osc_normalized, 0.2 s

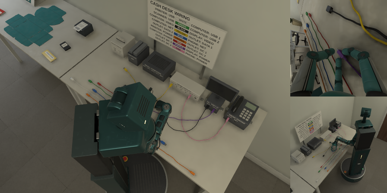R 88 419 22, -61 43 -67, 54 -39 -74, 25, tips 0 -21 153, 17 10 152, -18 10 153. Base. Camera 83 -327 1292, 4 53 -85, 99 -12 -3

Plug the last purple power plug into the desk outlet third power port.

[-0.001, 0.000, -0.020, 0.000, 0.000, 0.000, 0.69, 0.000, 0.013, 0.000, -0.007, -0.003, 0.000, 0.010, -0.006, 0.000, 0.000, 0.000, 0.000]
